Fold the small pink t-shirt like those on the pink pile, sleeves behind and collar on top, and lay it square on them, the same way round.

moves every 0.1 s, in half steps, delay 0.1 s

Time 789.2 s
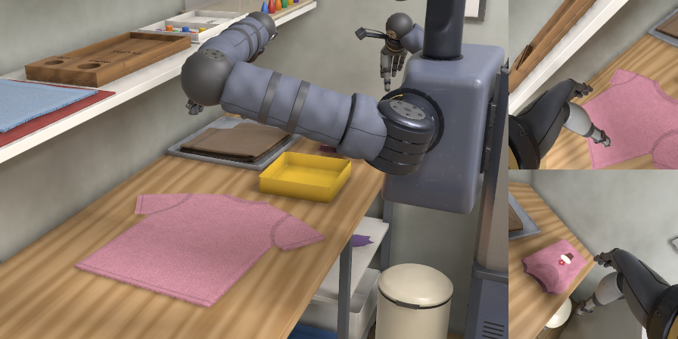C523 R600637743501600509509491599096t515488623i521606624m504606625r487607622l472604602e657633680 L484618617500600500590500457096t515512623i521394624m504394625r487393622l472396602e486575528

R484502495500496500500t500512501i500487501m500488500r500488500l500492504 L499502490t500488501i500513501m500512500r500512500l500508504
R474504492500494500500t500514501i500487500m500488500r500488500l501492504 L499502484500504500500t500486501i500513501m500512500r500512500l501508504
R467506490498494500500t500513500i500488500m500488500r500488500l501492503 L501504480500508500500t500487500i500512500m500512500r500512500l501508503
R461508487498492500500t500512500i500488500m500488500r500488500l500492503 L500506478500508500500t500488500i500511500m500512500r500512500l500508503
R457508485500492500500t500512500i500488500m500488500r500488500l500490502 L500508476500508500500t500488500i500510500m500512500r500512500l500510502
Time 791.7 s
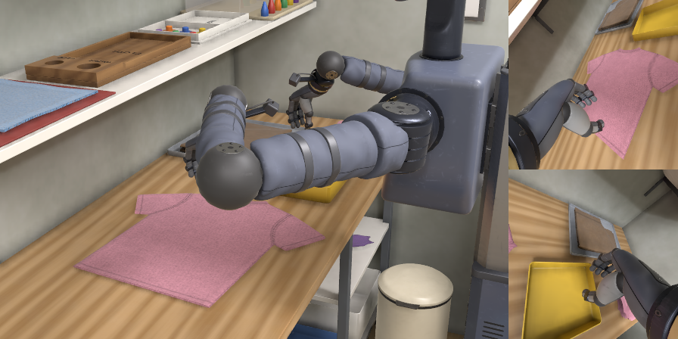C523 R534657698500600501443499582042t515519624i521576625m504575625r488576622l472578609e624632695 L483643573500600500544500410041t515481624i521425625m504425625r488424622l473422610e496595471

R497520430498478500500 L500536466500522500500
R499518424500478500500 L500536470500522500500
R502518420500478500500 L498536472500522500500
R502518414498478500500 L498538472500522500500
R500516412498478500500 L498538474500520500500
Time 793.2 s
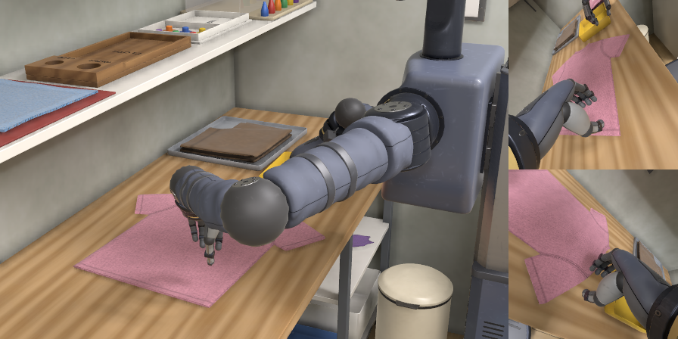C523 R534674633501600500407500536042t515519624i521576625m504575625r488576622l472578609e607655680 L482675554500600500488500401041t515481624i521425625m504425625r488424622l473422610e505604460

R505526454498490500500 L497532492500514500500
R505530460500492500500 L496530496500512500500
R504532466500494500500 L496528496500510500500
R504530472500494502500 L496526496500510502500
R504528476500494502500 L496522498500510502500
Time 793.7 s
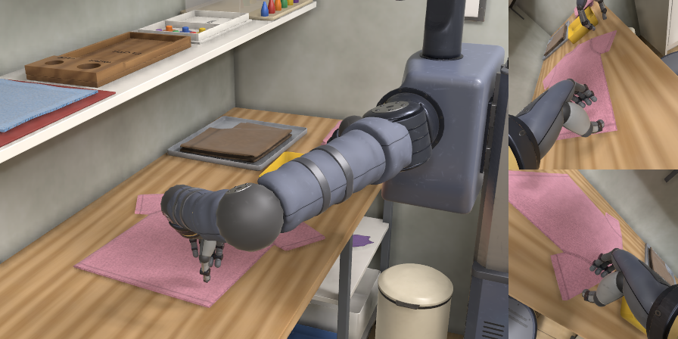C523 R535681621500600500404500528042t515519624i521576625m504575625r488576622l472578609e606661674 L480683553500600500476501403041t515481624i521425625m504425625r488424622l473422610e504607463

R503526480500496500500e511516483 L496518498500508500500
R503520484e509516485 L498516498500506500500
R503516486498498500500 L498512498500504500500
R501510492 L500506500
R500504498500498500500 L500502500
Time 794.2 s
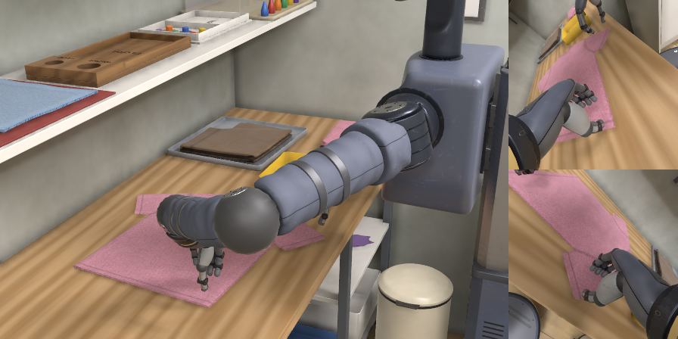C523 R535687617500600500403500525042t515519624i521576625m504575625r488576622l472578609e609664670 L480687552500600501470500405041t515481624i521425625m504425625r488424622l473422610e502610464

hold
hold
R500504500 L500504500
R500508500 L502510500
R500516500 L502514500498502500500
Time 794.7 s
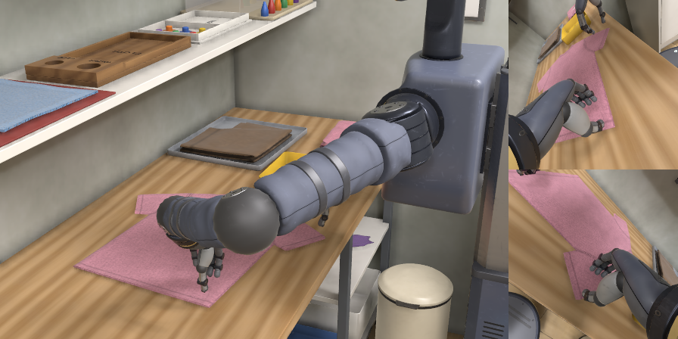C523 R535688617500600500403500525042t515519624i521576625m504575625r488576622l472578609e609664670 L480688552500600501470500405041t515481624i521425625m504425625r488424622l473422610e502610465

R498520500 L502518500
R498522502 L502520500
R498520502 L502520498
R498516500 L502516498
R500510500 L502512500
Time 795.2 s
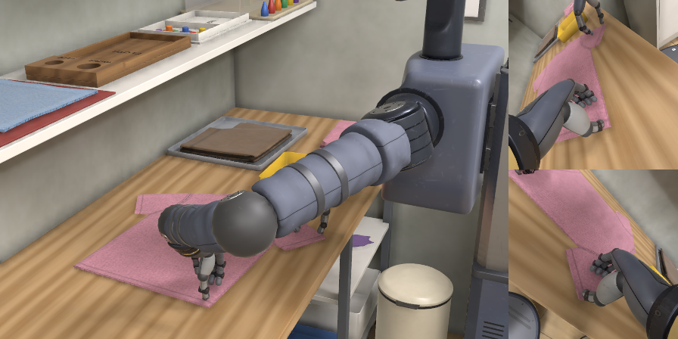C523 R535693617500600500403500525042t515519624i521576625m504575625r488576622l472578609e611665670 L480693552500600500469500405041t515481624i521425625m504425625r488424622l473422610e502612466

R500506500500502500500
hold
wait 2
R500500500 L500500500
R500504500 L500502500
R500506500 L500504500
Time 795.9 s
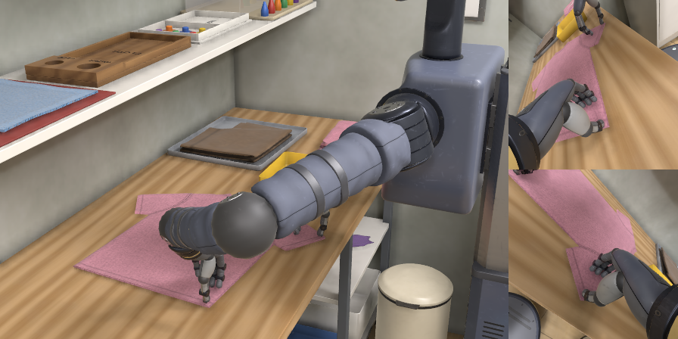C523 R535694617500600500403500526042t515519624i521576625m504575625r488576622l472578609e611665670 L480694552500600500469500405041t515481624i521425625m504425625r488424622l473422610e501612466

R500506500
R500506500 L500502500
R500508500 L500502500
R502508500 L500502500
R502508500 L500504500
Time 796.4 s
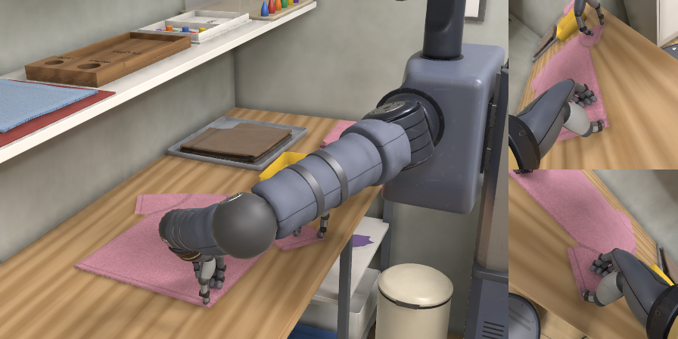C523 R535696617500600500403500526041t515519624i521575625m504575625r488576622l472578609e612665669 L480695552500600500470500405041t515481624i521425625m504425625r488424622l473422610e501613466

Rt500499500
hold
L500502500
Rm500501501
Lt500501500
Ri500500501
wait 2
L500504500
R500506500
Rt499499501
Ri500500499 Lt500501500m500499501
L500504500
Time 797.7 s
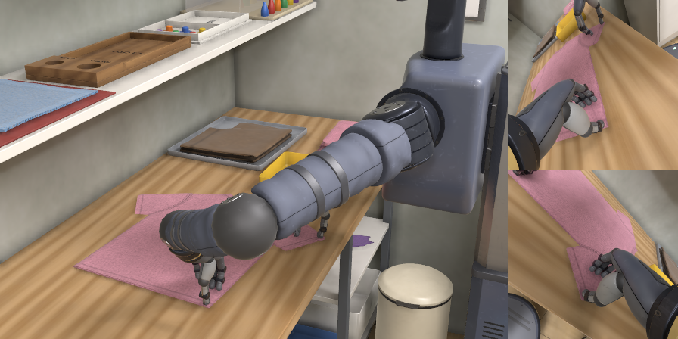C523 R535695617499600500403499526041t515519625i521575626m504575625r488576622l472578609e612665669 L480696552500600500470500405042t515482624i521425625m504425625r488424622l473422610e501613466

Rt500498500
Rm500502500
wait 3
Rt500505500i500496500m500496500r500495500l500496500 L500504502t500496500i500505500m500505500r500505500l500503500
R498506502 L502504504t500495500
R494506502t500505500i500496500m500496500r500495500l500496500 L502506506i500505500m500505500r500505500l500503500
R492506503t500505499i500496500m500496500r500495500l500496500 L502504506t500496500i500505500m500505500r500505500l500503500
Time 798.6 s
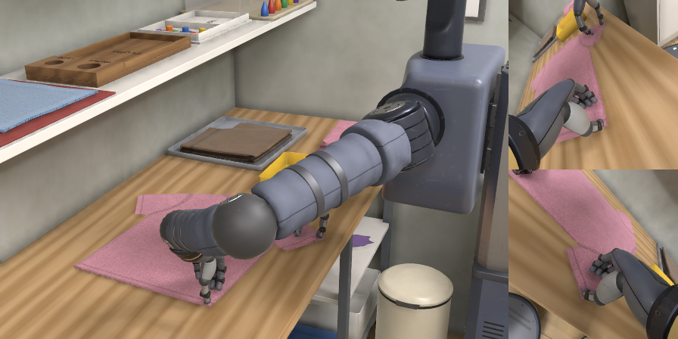C523 R534696617500600500403500525036t515521625i521572625m504572625r488572622l472574609e612665669 L481696552500600500469500405035t515479624i521429625m504429625r488428622l473424610e501613467

R492506503t500505500i500496501m500496501r500495500l500496500 L502504506t500496500i500505500m500505500r500505500l500503500
R494506504t500505500i500496501m500496501r500495500l500495500 L502506506t500496500i500505500m500505500r500505500l500504500
R494506504t500504500i500495500m500496500r500495500l500495500 L502506506t500495500i500505500m500505500r500505500l500504500
R494508504t500505500i500494500m500495500r500495500l500495500 L502506506t500495500i500505500m500505500r500505500l500505500
R492508503t500505500i500494500m500495500r500495500l500494500 L500506506t500495500i500506500m500505500r500505500l500505500
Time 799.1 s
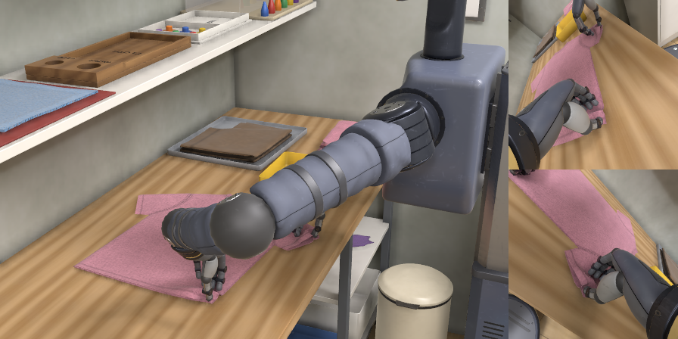C523 R533695617500600500403500525025t515526625i521565626m504565625r488564622l472567610e611665669 L481696554500600500469500405023t515474625i521436626m504437625r488436622l472430610e500613468

R492506503t500506500i500494500m500495500r500495500l500494500 L500506504t500495500i500506500m500505500r500505500l500506500
R494508504t501506500i500493500m500495500r500494500l500494500 L502506506t500495500i500506500m500505500r500505500l500506500
R494508502t501506500i500493500m500495500r500494500l500494500 L502506506t500494500i500506500m500505500r500505500l500506500
R494508502t500506499i500493499m500495500r500494500l500494500 L502506506t501494500i500506500m500505500r500505500l500506500
R494508504t500507500i500492499m500495500r500494500l501494500 L502506506t501494500i500507500m500505500r500505500l500506500
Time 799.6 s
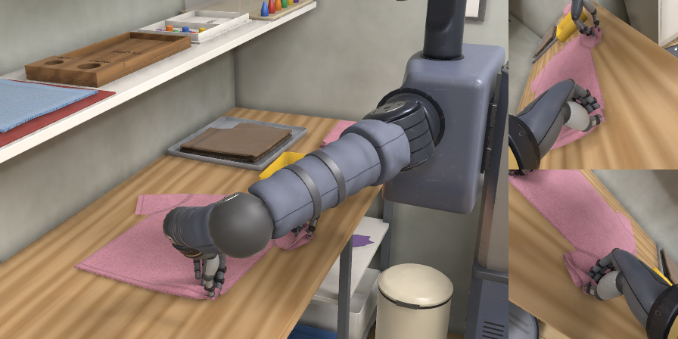C523 R531695618500600500403500525009t515533625i521556626m504557625r488555622l472558610e610665669 L482696556500600500470500405009t514468625i521444626m504444625r488444622l472439610e500614469

Rm500495500r500494500l501494500 Lt501493500i500507499m500505500r500506500l500506499
R498506502t500506500i500494499m500495500r500495500l500494500 Lt500492499i500506498m500506499r500506500l500506499
Rt500502499m500495500 Lt500497499m500506500r500505500l500506500
R498508502m500495500 Lt501487496i499506498m500502499l501505500
Rt501513497i499494498m500498499 L500506502t503472489i498514494m501505496
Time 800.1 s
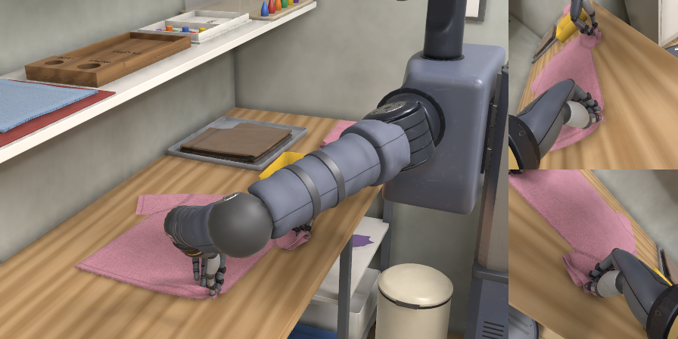C523 R530695618500600500403500525000t514535625i521550625m504550626r488547622l472549610e609665669 L482695556500600500469500405001t514466626i521450625m504451626r487452622l472449609e499614469

Rt503528490i498487495m500496497 Lt506459480i498521490m501508494
Rt505540480i497480490m501493494 Lt507457477i499523488m501510494
Rt506542477i498477488m501490494
R500508502
hold
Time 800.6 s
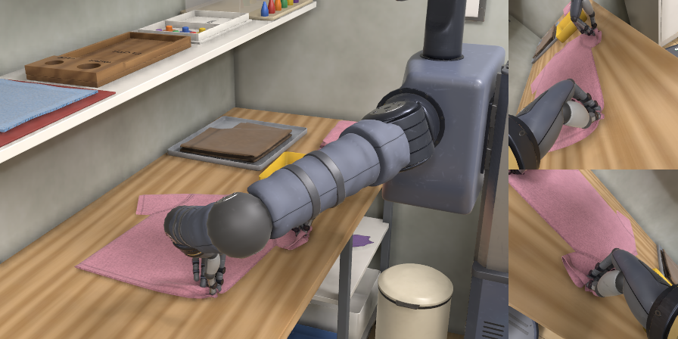C523 R530696618500600500403500525000t514540624i522550626m504550625r488547622l472549610e609665669 L482696557500600500469500405000t514463625i521450626m506449625r488453622l473451609e499614469

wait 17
R498502502 L498502500
R496496504500500498500 L498498500
R492488505 L496494502
R488478505500500498500 L494488504
R483470507498500496500 L492484505
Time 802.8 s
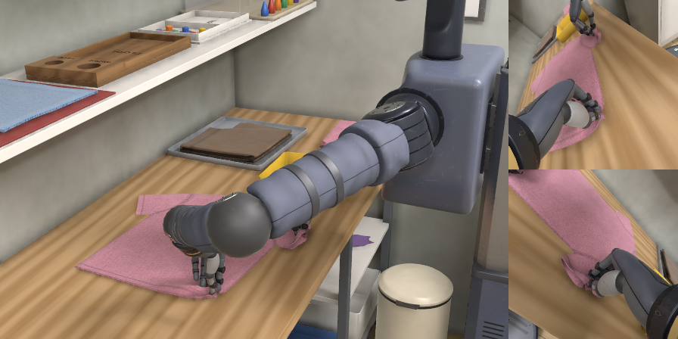C523 R529694619501600500403501525000t513541624i522551626m503551625r488547622l472549610e608665669 L481695557500600500469500405000t514463625i522450626m506449625r488453622l473451609e499614469

R481466511498502496500 L490482505
R477464512500502496500 L488480505500498500500
R475464512500500496500 L485480507
R471466514498502494500 L485482507500500498500
R471470516499502492500 L485484507500500496500
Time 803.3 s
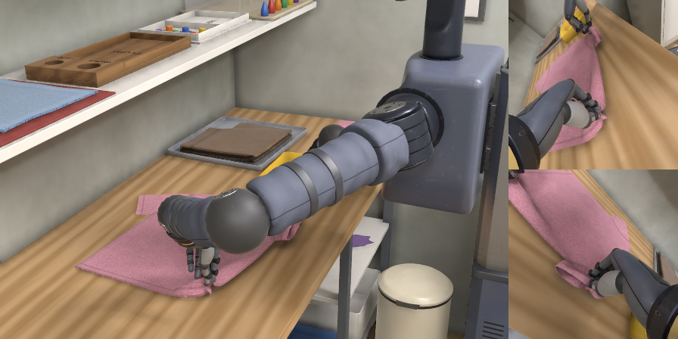C523 R524685621504600499404504526000t513541624i522551626m503551625r488547622l472549610e599664669 L479690558500600500470500405000t514463625i522450626m506449625r488453622l473451609e499612470

R469470516498502494500 L483486509498500496500
R467472518498502494500 L481486509498500496500
R465472518496502494500 L481488509498500494500
R465474520498502494500 L479488509498500494500
R465478518498502494500 L479488511498500496500
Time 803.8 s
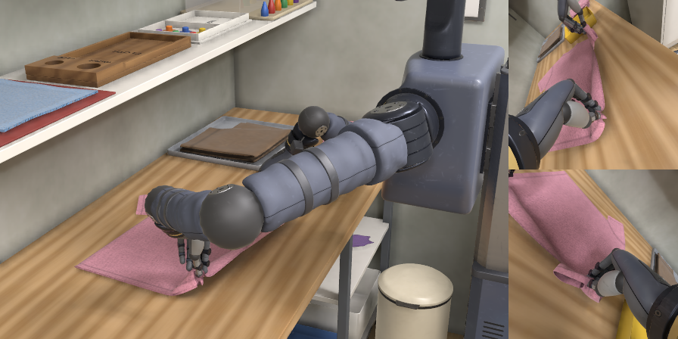C523 R515678626511599497405511528000t513541624i522551626m503551625r488547622l472549610e589661669 L474686560504600499470500405000t514463625i522450626m506449625r488453622l473451609e496612473

R465482518498502494500 L481490511498500496500
R469484516498502496500e470482504 L483494509
R475486512498502496500 L485494507500500498500
R481492509 L490496505500500498500
R487494507 L492498503
